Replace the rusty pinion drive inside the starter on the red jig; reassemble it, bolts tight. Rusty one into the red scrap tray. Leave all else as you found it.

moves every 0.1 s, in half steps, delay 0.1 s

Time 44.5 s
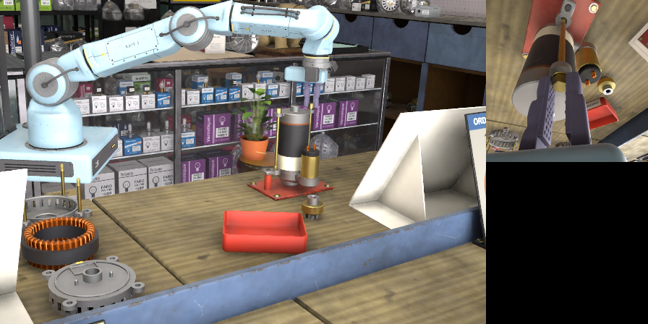C517 R547578634500600499596500472012e467534648

R497502510501392502500
R497502510501392502500
R496502508501394502500
R495502506501392502500
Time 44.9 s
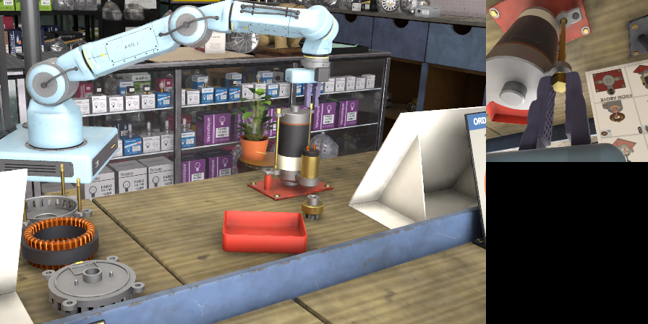C517 R547578635501600499588500548012e467532647

R495502506501392502500
R494502505500392503500
R494502505500392503500
R492502503501394502500
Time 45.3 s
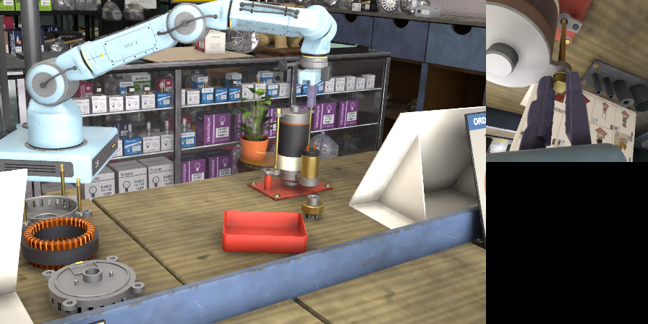C517 R546578636500600500526500597012e465530646

R494502502501394502500
R493502501501392502500
R494502499501392502500
R494502499501392502500
